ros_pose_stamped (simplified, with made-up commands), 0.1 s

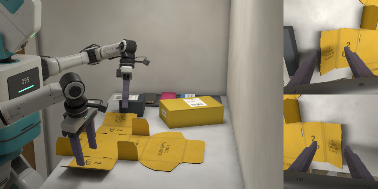R 509 -222 882, -3 32 -95, -9 -95 -31, 70. L 450 280 882, 4 -32 -95, 32 -90 31, 70. Base. Camera 1048 -1263 1411, -31 91 -28, 95 32 -1
right_pose: {position: {x: 0.5093, y: -0.2216, z: 0.8817}, orientation: {x: -0.986, y: 0.042, z: 0.024, w: 0.160}}
right_gripper: {position: 0.0700}
left_pose: {position: {x: 0.4501, y: 0.2797, z: 0.8823}, orientation: {x: 0.974, y: 0.161, z: -0.008, w: 0.162}}
left_gripper: {position: 0.0701}
base: {forward: 0.0000, left: 0.0000, turn_left: 0.000}

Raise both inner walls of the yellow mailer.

right_pose: {position: {x: 0.5058, y: -0.2098, z: 0.8418}, orientation: {x: -0.976, y: 0.039, z: 0.037, w: 0.213}}
left_pose: {position: {x: 0.4442, y: 0.2645, z: 0.8433}, orientation: {x: 0.963, y: 0.164, z: -0.009, w: 0.214}}
base: {forward: -0.0001, left: 0.0000, turn_left: 0.000}
